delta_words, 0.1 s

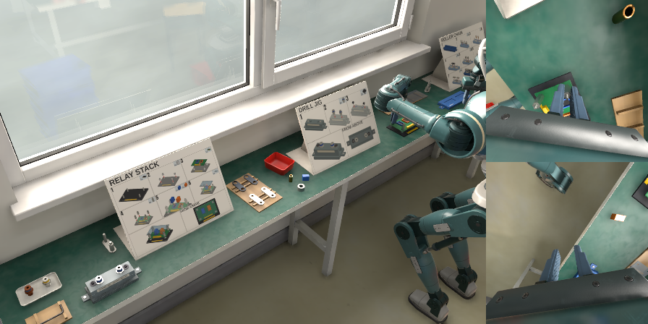R 1091 1099 1896, 0 100 1, -98 0 18, 28. L 734 1181 1860, 0 100 0, -3 0 100, 12. Base. Camera 1229, 0 61 79, 100 0 0

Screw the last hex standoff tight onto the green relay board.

R right 0 L right 2 down 2 cw 27 close 12 B500500500
